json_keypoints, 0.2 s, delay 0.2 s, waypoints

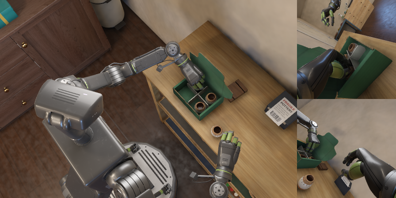R 442 -271 189, 69 35 -63, 46 46 76, 16, tips 15 31 124, 23 63 125, 6 63 125, -10 40 66, -21 39 60. L 543 21 46, 26 -34 -90, 24 93 -28, 0, tips 15 -39 124, 24 -53 125, 6 -53 125, -10 -43 56, -22 -42 51. Base. Camera 129 -442 1450, 13 37 -92, 78 -61 -14
{"right": {"points": [358.6, -312.7, 265.0, 433.2, -279.3, 175.3, 449.8, -262.6, 202.7], "thumb": [14.7, 31.5, 124.1], "index": [23.3, 62.6, 125.4], "middle": [6.2, 62.6, 125.0], "ring": [-10.0, 40.4, 65.9], "little": [-21.0, 38.8, 59.6]}, "left": {"points": [511.5, 62.2, 154.2, 545.3, 30.4, 43.1, 540.6, 11.8, 48.8], "thumb": [15.0, -39.2, 124.1], "index": [24.1, -52.8, 125.1], "middle": [6.1, -53.1, 124.9], "ring": [-9.9, -43.4, 55.7], "little": [-21.7, -41.6, 50.8]}, "base": [0.0, 0.0, 0.000]}

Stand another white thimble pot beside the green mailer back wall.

{"right": {"points": [358.6, -312.4, 265.1, 433.1, -279.4, 175.2, 450.0, -262.4, 202.8], "thumb": [14.7, 31.6, 124.1], "index": [23.3, 62.5, 125.4], "ring": [-10.0, 40.4, 65.8], "little": [-20.7, 38.7, 59.7]}, "left": {"points": [512.2, 64.3, 154.2, 546.1, 32.7, 43.1, 541.4, 14.1, 48.7], "thumb": [15.5, -41.2, 123.1], "index": [23.6, -50.8, 124.6], "middle": [6.1, -51.6, 124.4], "ring": [-10.0, -42.8, 55.9], "little": [-20.8, -40.5, 51.8]}, "base": [0.1, 0.0, 0.000]}
